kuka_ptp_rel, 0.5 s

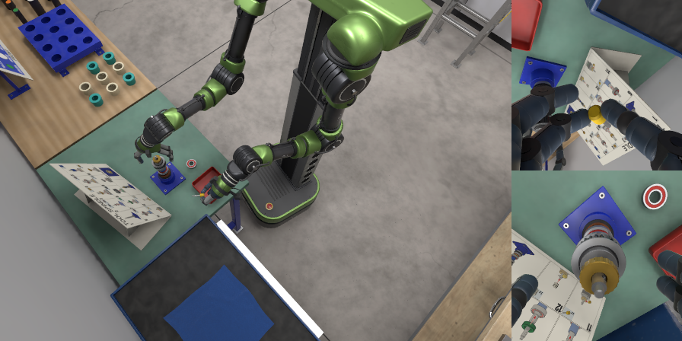R joints -19 19 86 -25 -73 -140, 620 -87 1058, 0 0 -100, -94 35 0, 102, tips 0 -60 146, 12 59 147, -12 59 147. L joints -4 -14 126 -18 -52 -126, 524 182 1131, 51 -27 -82, 75 61 26, 12, tips 0 12 146, 12 -24 147, -12 -11 147. Torso joints 832. Base. Camera 592 595 2257, -23 -33 -92, -86 51 3

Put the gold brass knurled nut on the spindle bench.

R: PTP_REL {A1 0.01, A2 -0.08, A3 0.18, A4 0.01, A5 -0.07, A6 -0.05}
R: GRIP(32.2)
R: SET_thumb({thumb_x 0.0, thumb_y 29.4, thumb_z 0.1})
R: SET_index({index_x 0.0, index_y -30.7, index_z 0.0})
R: SET_middle({middle_x 0.0, middle_y -32.5, middle_z 0.0})
L: PTP_REL {A1 0.01, A2 -0.06, A3 0.07, A4 0.01, A5 0.01, A6 -0.01}
L: GRIP(0.0)
